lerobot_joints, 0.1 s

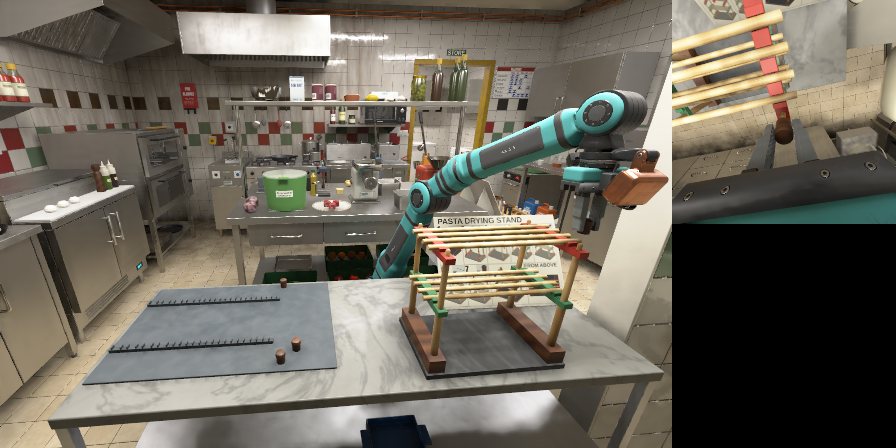R joints 0 22 42 -2 111 18, 820 -13 367, 8 -3 -100, 33 94 0, 24. Base. Camera 1146 -754 589, -85 40 -34, 42 91 0
{"j1.pos": 0.5, "j2.pos": 21.9, "j3.pos": 42.2, "j4.pos": -1.9, "j5.pos": 111.2, "j6.pos": 18.2, "grip.pos": 22, "forward.pos": 0.0, "left.pos": 0.0, "turn_left.pos": 0.0}

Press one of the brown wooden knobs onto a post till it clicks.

{"j1.pos": 0.6, "j2.pos": 21.1, "j3.pos": 45.1, "j4.pos": -1.8, "j5.pos": 109.2, "j6.pos": 17.7, "grip.pos": 13, "forward.pos": 0.0, "left.pos": 0.0, "turn_left.pos": 0.0}
